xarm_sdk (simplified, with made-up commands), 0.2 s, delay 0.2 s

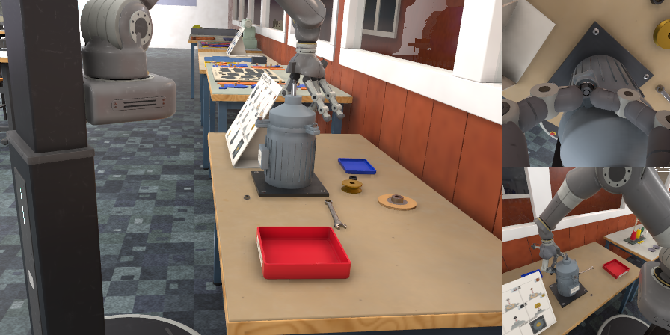R 640 53 207, 0 0 -100, 14 -99 0, 7, tips 0 -16 158, 30 121 160, 0 14 160, -30 121 160. Base. Camera -317 -1035 488, 55 77 -31, 82 -57 4
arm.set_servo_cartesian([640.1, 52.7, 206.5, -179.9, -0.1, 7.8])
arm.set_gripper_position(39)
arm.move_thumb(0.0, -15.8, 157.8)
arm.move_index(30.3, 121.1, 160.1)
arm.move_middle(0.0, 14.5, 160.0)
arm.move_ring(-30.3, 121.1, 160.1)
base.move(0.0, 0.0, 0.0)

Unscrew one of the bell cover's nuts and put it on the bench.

arm.set_servo_cartesian([640.6, 52.9, 206.4, -179.9, 0.0, 37.7])
arm.set_gripper_position(0)
arm.move_thumb(0.0, -11.7, 155.8)
arm.move_index(30.3, 113.8, 165.5)
arm.move_middle(0.0, 6.8, 156.9)
arm.move_ring(-30.3, 113.8, 165.6)
